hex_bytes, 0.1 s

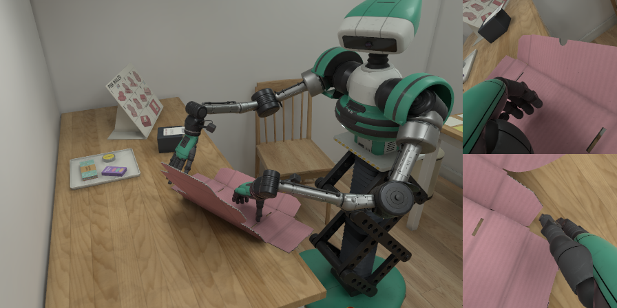R -147 686 1170, 28 94 21, -74 35 -57, 29, tips 55 104 74, 27 143 97, 4 154 102, -18 145 97, -40 123 85. L 48 731 981, -8 99 13, 41 15 -90, 76, tips 16 -1 125, 21 -92 125, 4 -92 125, -13 -93 122, -28 -93 108. Base. Camera 1605, -1 47 88, 100 2 0

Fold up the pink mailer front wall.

80381F83E800800800B21800800800800800800800800800800800800800800800800800800800800800371800800800800800800800800800800800800800800800800800800
